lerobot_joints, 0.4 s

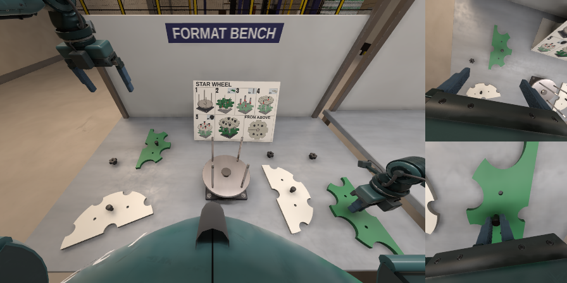R joints 100 95 -127 106 -99 69 4, 294 -495 35, -7 -1 -100, 17 -99 0, 17. L joints 131 43 -126 77 -64 84 25, 545 319 349, 15 -1 -99, 0 -100 0, 110. Torso joints 412. Base. Head 0 45. Camera 111 0 542, 71 0 -71, 0 -100 0
{"right_j1.pos": 100.0, "right_j2.pos": 94.6, "right_j3.pos": -126.8, "right_j4.pos": 106.5, "right_j5.pos": -98.8, "right_j6.pos": 69.0, "right_j7.pos": 4.4, "right_grip.pos": 15, "left_j1.pos": 131.1, "left_j2.pos": 43.3, "left_j3.pos": -125.8, "left_j4.pos": 76.8, "left_j5.pos": -64.3, "left_j6.pos": 84.4, "left_j7.pos": 24.8, "left_grip.pos": 100, "t1.pos": 412.0, "forward.pos": 0.0, "left.pos": 0.0, "turn_left.pos": 0.0, "pan.pos": 0.0, "tilt.pos": 45.0}

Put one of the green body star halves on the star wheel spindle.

{"right_j1.pos": 101.9, "right_j2.pos": 97.2, "right_j3.pos": -121.6, "right_j4.pos": 110.2, "right_j5.pos": -98.4, "right_j6.pos": 76.4, "right_j7.pos": 3.4, "right_grip.pos": 0, "left_j1.pos": 131.1, "left_j2.pos": 43.3, "left_j3.pos": -125.8, "left_j4.pos": 76.8, "left_j5.pos": -64.3, "left_j6.pos": 84.4, "left_j7.pos": 24.7, "left_grip.pos": 100, "t1.pos": 412.1, "forward.pos": 0.0, "left.pos": 0.0, "turn_left.pos": 0.0, "pan.pos": 0.0, "tilt.pos": 44.8}
